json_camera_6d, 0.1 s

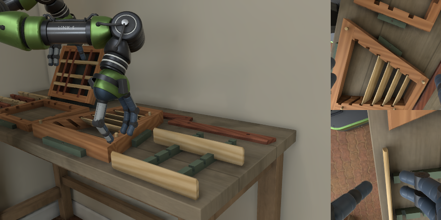R -111 53 762, 9 95 31, 64 -29 71, 36, tips 0 -27 146, 12 26 147, -12 26 146. L -334 -178 1115, 5 96 27, 43 -27 86, 126, tips 0 75 145, 12 -74 147, -12 -74 147. Base. Camera 356, -5 -96 -27
{"right": {"position": [-0.111, 0.053, 0.762], "rotation": [-0.767, -0.138, 0.627, 0.636, -0.294, 0.713], "gripper": 0.036, "thumb": [0.000, -0.027, 0.146], "index": [0.012, 0.026, 0.147], "middle": [-0.012, 0.026, 0.146]}, "left": {"position": [-0.334, -0.178, 1.115], "rotation": [-0.903, -0.073, 0.423, 0.426, -0.265, 0.865], "gripper": 0.126, "thumb": [0.000, 0.075, 0.145], "index": [0.012, -0.074, 0.147], "middle": [-0.012, -0.074, 0.147]}, "base": [0.000, 0.000, 0.000]}

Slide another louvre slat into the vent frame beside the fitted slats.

{"right": {"position": [-0.100, 0.062, 0.755], "rotation": [-0.767, -0.137, 0.627, 0.636, -0.293, 0.714], "gripper": 0.029, "thumb": [0.000, -0.022, 0.146], "index": [0.012, 0.022, 0.147], "middle": [-0.012, 0.022, 0.147]}, "left": {"position": [-0.334, -0.178, 1.115], "rotation": [-0.903, -0.073, 0.423, 0.426, -0.266, 0.865], "gripper": 0.126, "thumb": [0.000, 0.075, 0.145], "index": [0.012, -0.074, 0.147], "middle": [-0.012, -0.074, 0.147]}, "base": [0.000, 0.000, 0.000]}
